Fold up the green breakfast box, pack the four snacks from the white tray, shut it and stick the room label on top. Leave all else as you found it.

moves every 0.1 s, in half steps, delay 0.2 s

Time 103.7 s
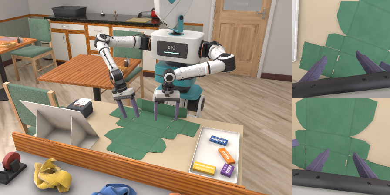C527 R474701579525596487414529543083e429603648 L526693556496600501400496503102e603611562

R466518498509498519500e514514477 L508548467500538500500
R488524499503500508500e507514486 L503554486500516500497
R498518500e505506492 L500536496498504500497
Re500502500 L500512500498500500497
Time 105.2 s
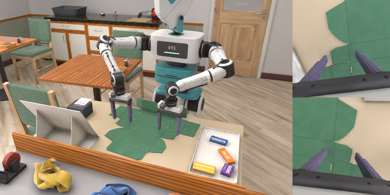C527 R462705578504600498410504543099e433604641 L529705545496600502410496543099e602618562

hold
R500518500 L500518500
R502534500 L498534500500500502500
R502534500 L496534502
R504524498 L496524504
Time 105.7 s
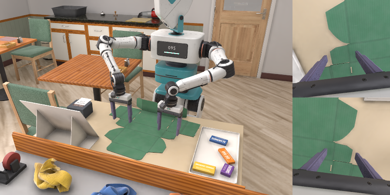C527 R462706578504600498410504543099e434605641 L529706546496600502410496543099e602619562

R508512497498500498500 L490512505
R515504493 L485504507502500502500
R519502491498500496500 L483502509
R519500491 L485500507
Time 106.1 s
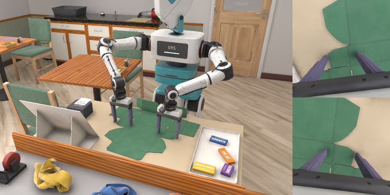C527 R463711577504600498410504543099e434608640 L528711546496600502410495543099e600621562

R515494493498500494500 L487492507502500504500
R515484493 L487482507
R517474493 L485474507
R519468493e502478502 L483470509
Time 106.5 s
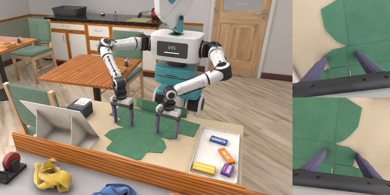C527 R464711577504600499410504544100e435609639 L527711547496600502410496543100e599622562

R521466491 L479466511
R525466490 L477466512
R529468488 L473470514
R525474488 L477474512
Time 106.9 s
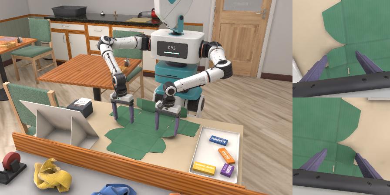C527 R465705576504600498410505544100e435605639 L526705547496600502410496543100e599619562

R502492500495498492500 L500492502503502508500e520494497
R477512512493498487500 L525512490505502512500e546502497
R471528514493500487500 L529528486507500515500e552518500
R481536509495500488500 L519536491507500513500
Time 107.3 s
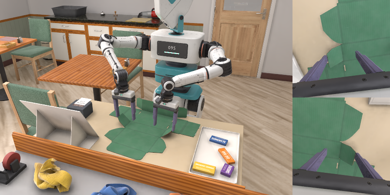C527 R467700575506600497410507543099e435602640 L524700548494600503410494543099e599616562

R494534504495500486500 L506534496507500513500
R502526498493500487500 L496524500507500513500
R508510495495500490500 L490510505505500510500
R515496493497500490500 L487498507505500510500
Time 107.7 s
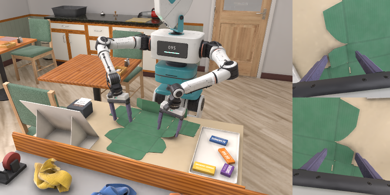C527 R463707577516598493411517543099e429608646 L528707546485599508411483543099e608621562

R512482495500498478500 L487480507517502515500
R510466495503494464491 L490466505529506520491
R512464495507490460500 L488464505535510518500
R510468495513488465471 L492470503535512511471
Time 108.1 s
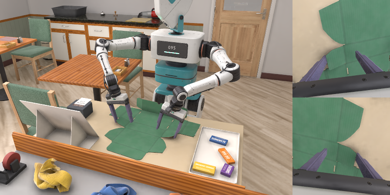C527 R465706576527596491414528542099e427612649 L526706547476596515414471541099e611624562

R513484493519490483500 L488484505526510496500
R515500493524492504479 L485500509511508481480
R514506495523494516500 L487504509500506472500
R510504497522496524478 L490504505494504468478
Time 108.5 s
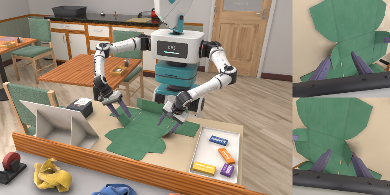C527 R467700575548588502419544539070e429618645 L524700548471587539419456539070e605627562

R504502498522498528500 L494500502492502465500
R502500498522498530484e558482446 L498500500493502463483
R498498498520498531500 L500498498489502463500
R498496498516500531500 L500498500486502469500
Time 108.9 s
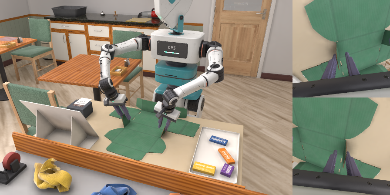C527 R469701575534592519413524542028e440616633 L522701549494592538412476542028e588624564

R498496500509500521500 L500498500489500481500
R500498500
hold
hold
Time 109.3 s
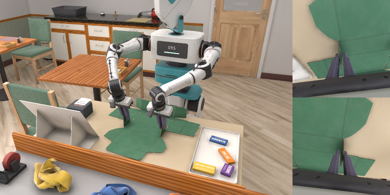C527 R469700574515594531410500543013e450614625 L522701549515594531410499543013e574622568

hold
R500500500500500500496 L500500500500500500496
hold
R500500500500500500496
L500500500
R500500500500500500497 L500500500500500500497
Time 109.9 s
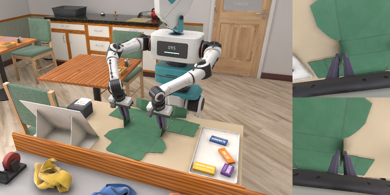C527 R469700574515594531410500543013e450614624 L522701549515594531410500543013e574622568

hold
R500500500500500500497
hold
L500500500500500500497
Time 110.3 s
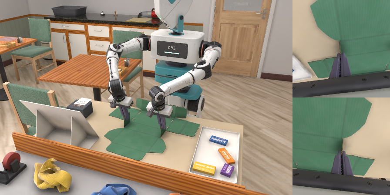C527 R469701574515594531410500543003e450614624 L522701549515594531410500543002e574622568

R502500500500500500505
hold
L500498500500500500505
R500500500
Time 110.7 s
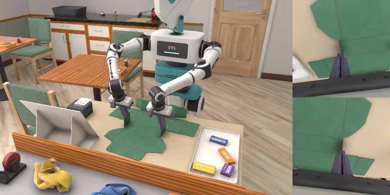C527 R469701574515594531410500544002e450614624 L522701549515594531410500544002e574622568

hold
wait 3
R502496504488500505500 L502496502487500507500
R503492510475500512500 L505492508475500512500
R507490517469500516500e453440547 L507488515467500516500
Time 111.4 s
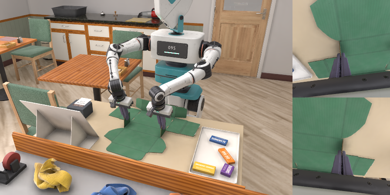C527 R469701574514594530410500544002e450614625 L522701549515594530410500544002e574622568

R507492517467500518500e462436549 L509490517465498518500
R507492521461500519500e464444552 L511492519461500519500e575454491
R508494525458500521500e462466553 L511492521459500519500
R510496527458498521500e465490546 L512494523457500519500
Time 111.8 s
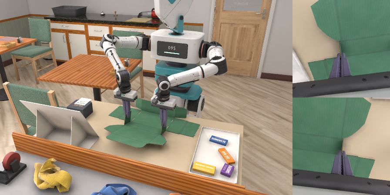C527 R470698577502600504410500544002e440601635 L524698552502600504410500543002e592614563

R510498527458498521500e476498532 L514496523456500521500
R512502529461500519500e485508519 L514498525461500519500
R512506529467500518500e485530509 L514502527465500516500
R512510529473500516500e490538497 L512506527471500514500
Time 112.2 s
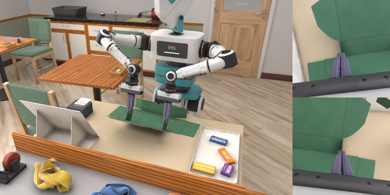C527 R473696583486594470410500543002e433596645 L526697557486595471410500544002e604606562

R514514531481500511500 L512510529479500511500
R516520531492500505500 L514516531492500503500
R516526533502500500500 L514522531
R516536535512500495500 L514532533510500495500
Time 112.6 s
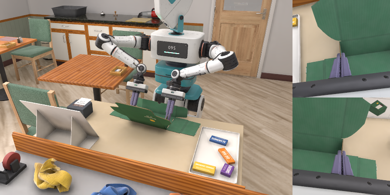C527 R476696589477584450410501544002e431602646 L529697563476584451410500543002e604608562

R515544537521498491500 L516540535519500493500
R514548533523500488505 L514544531521502489500
R510548525523500488500e500510500 L512546527523500490510
R509548521523500490500e504508494 L509546521523500490500
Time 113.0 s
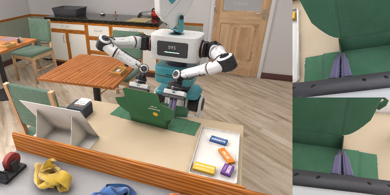C527 R479700595478586454410500544002e431605644 L532700569478586454410500543002e603610562

R507544515519500491505 L507542515523500488500
R501542508515500493500 L500530500527500486500
R497540508 L496512494533500484500
R496528502506500498500 L495510492537500483500
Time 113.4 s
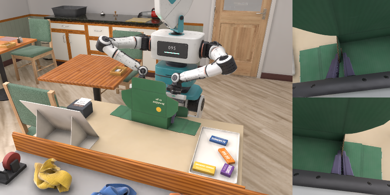C527 R481706599482591463410500544002e431606644 L534708574485593467410501543013e603613562

L494518494539500483496
L496524498533500486500
L498524500521500491500
L498522500508500497500
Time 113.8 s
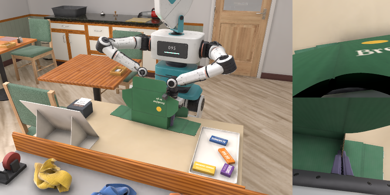C527 R481708599483592464410500543002e431608644 L533711572497600493410500543013e602613562

L498522500502500500500
L500522500500500500497
hold
L498522500500500500497
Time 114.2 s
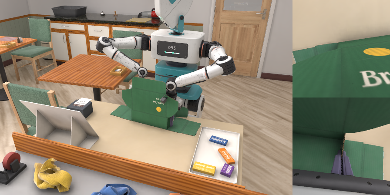C527 R481708599483592464410500543002e431608643 L534711572500600500410500543007e601614562

hold
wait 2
R498510500502500498524
R500502500500500500528
hold
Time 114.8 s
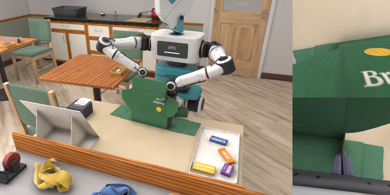C527 R481708599483592464410500543002e431608643 L534711572500600500410500543002e601614562

R500500498
hold
hold
hold
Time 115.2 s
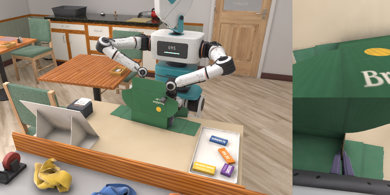C527 R482708599483592464410500544017e431608643 L533711572500600500410500543002e601614562

R498502496502500498510
R507502490505496490500
R519500481507494480520
R534490472504492476500e493488514
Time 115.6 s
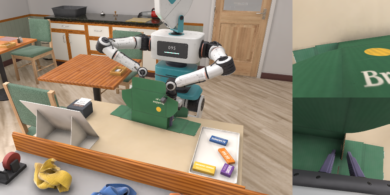C527 R482708599484592465410501543040e431608644 L533711572500600500410500543002e601614562

R544484469500492476500
R540488469499494480500
R534494466499496486500
R527498464
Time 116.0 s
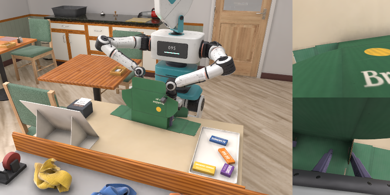C527 R489706594500594467409514539060e429606646 L533711572500600500410500543002e601614562

R521502463
R511502463500500498500
R504502468
R499502482
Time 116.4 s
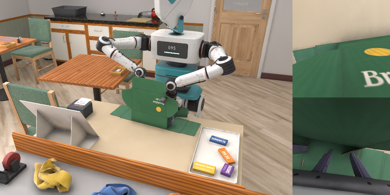C527 R495705587506594467409519537060e432607642 L533711572500600500410500543002e601614562

hold
hold
R498498498500500500494
R495480510e493478512
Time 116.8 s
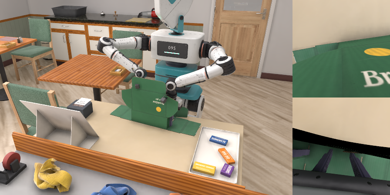C527 R496705583507594467409520537060e434607641 L533711572500600500410500543002e601614562

R492456526500498500483e488464525
R491432541e481452543
R486422555502500496472
R475438572509500487500
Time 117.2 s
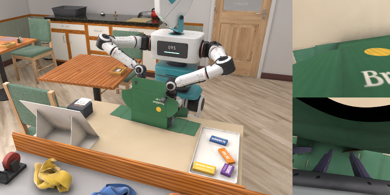C527 R494697587507594467409520537048e432603643 L533711572500600500410500543002e601614562

R464464590518500475489
R455488597522500465500
R453502599525500460490
R453508601525500456500
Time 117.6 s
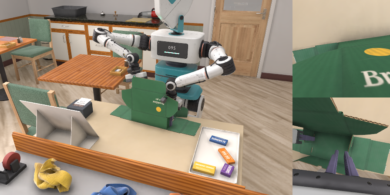C527 R488685604520594474413529539020e422598665 L533711572500600500410500543002e601614562

R455508601525500456490
R463512604523498460500
R477518601517498463500
R510538587504500474500
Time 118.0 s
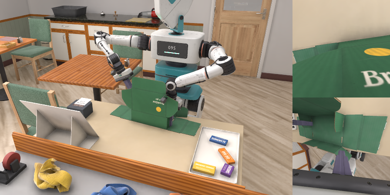C527 R478686626549586489425548546000e417611698 L533711572500600500410500543002e601614562

R541558567489502487500
R554574526482502497500
R549580485480502503500
R523554456475500506500
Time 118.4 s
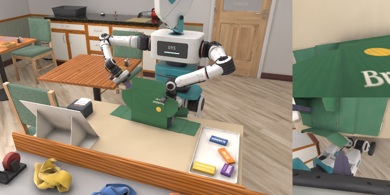C527 R482696643563577487435561544000e423619720 L533711572500600500410500543002e601614562

R494520441473500510500
R470502444483502509500
R461498455
R465494453503500508500e491498463
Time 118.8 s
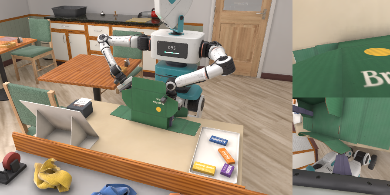C527 R486705634559576473431565533000e420619714 L533711572500600500410500543002e601614562

R476494448509500519500e486498441
R488498441512500525500e486494417
R500500438512500527500e485486395
R516506443512500527500
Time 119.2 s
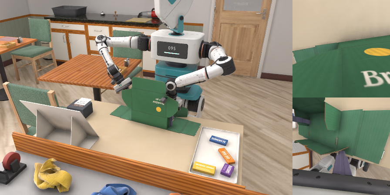C527 R479704624551583476425556535000e418619705 L533711572500600500410500543002e602614562

R528510448510502525500
R541512459509502517500
R548512471505500510500
R551512486
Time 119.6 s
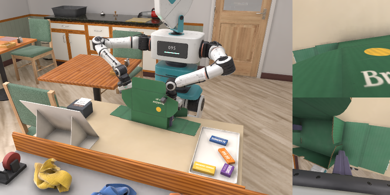C527 R484705612534593484416537540000e417615680 L533711572500600500410500543002e601614562

R552510498
R547508509
R539506515e508502476
R523504510
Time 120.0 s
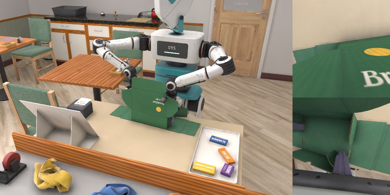C527 R495707610531594485415534540000e420616664 L533711572500600500410500543002e601614562

R504502502
R473500490
R447496480
R437494490
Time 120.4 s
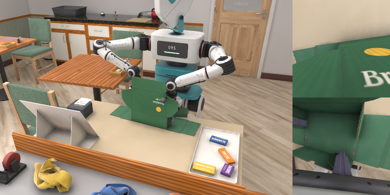C527 R499708612531594485415534540000e421616661 L533711572500600500410500543002e601614562

R431494505502500502510
R422488521507500513500
R412484524512500523540e494470530
R403490515514500529540
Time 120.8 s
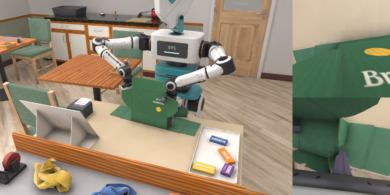C527 R484706611529595486414532540000e418615671 L533711572500600500410500543002e601614562

R397500505514500531540
R414506504512500525540
R438508504509500517540
R466506504505502508530
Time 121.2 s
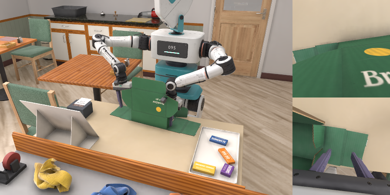C527 R464704614510599495410511542081e417610675 L533711572500600500410500543002e601614562

R488504501
R498502498500500502500
hold
hold
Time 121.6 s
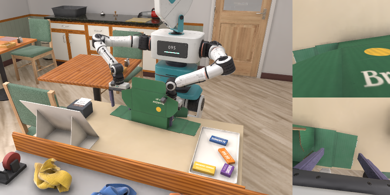C527 R457705615504600498410505543120e417610676 L533711572500600500410500543002e601614562

R498502498
hold
R498504498
R498504496
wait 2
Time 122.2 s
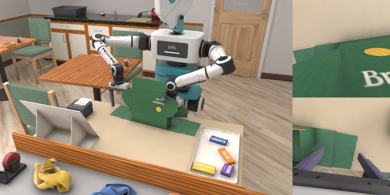C527 R457705615504600498410504543120e417610675 L533711572500600500410500543002e601614562

hold
R498518498
R500534496500500498500
R502536496
R504526496e503504486 L500522502
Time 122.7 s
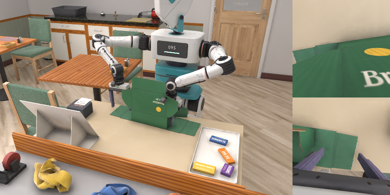C527 R457706615504600498410504543120e418611675 L533711572500600500410500543002e601614562

R511512493498500498500 L498522502
R521504489
R527502486497500492500 L496522504
R521500487497500492500 L494522506
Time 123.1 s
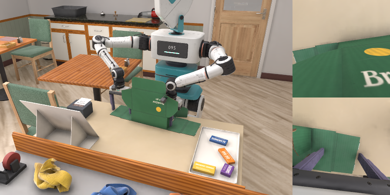C527 R458711614504600498410504543121e418612672 L533711572500600500410500543002e601614562

R521492487
R521482487
R523472488
R525468486495498490500
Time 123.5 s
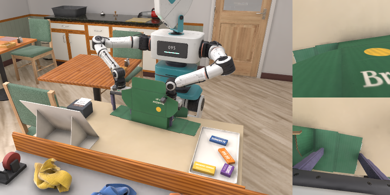C527 R460711614504600498410504544122e418612671 L533711572500600500410500543002e601614562

R529466484
R533466482
R535470480
R531478482 L494522504
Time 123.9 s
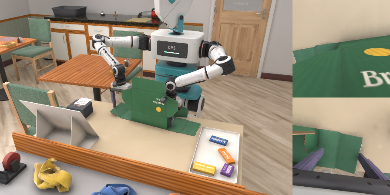C527 R461704613505600498410505543123e418610672 L533711572500600500410500543002e601614562

R502498496e494500526 L496522504
R471520510493498487500e488512555 L498522502
R465534514493500485500 L500522502
R477538508493500483500
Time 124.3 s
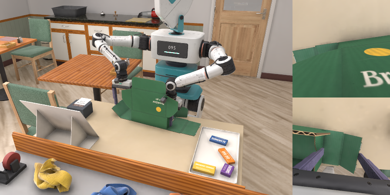C527 R463699612505600498410506543120e419607671 L533711572500600500410500543002e601614562

R494534502493500485500
R502524498493500487500
R508510495495500490500
R513498491497500492500
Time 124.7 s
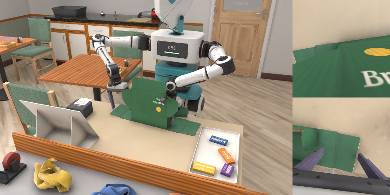C527 R458707614516599493411517542120e417612681 L533711572500600500410500543002e601614562

R515486489498500494500
R517476489
R523470488498500498500
R527470486
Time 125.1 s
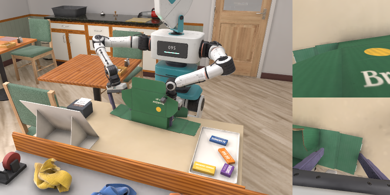C527 R460707614521597490412523542121e416613683 L533711572500600500410500543002e601614562

R531470482498498498500
R533472482500498498500
R533476484500500500500
R533482482500500502500e506480468
